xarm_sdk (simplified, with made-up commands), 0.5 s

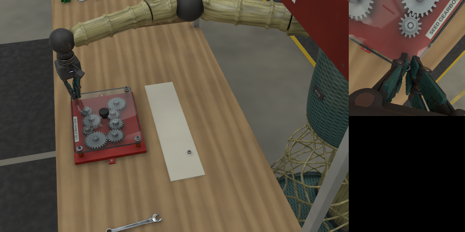R 1023 -318 80, 0 1 -100, 95 30 0, 8. Base. Camera 904 879 1090, -16 -69 -71, -98 22 0
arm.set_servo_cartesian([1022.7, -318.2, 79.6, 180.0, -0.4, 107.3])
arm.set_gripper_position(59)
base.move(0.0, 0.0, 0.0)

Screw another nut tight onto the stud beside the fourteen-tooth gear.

arm.set_servo_cartesian([1023.0, -318.6, 77.0, 180.6, 0.3, 48.3])
arm.set_gripper_position(41)
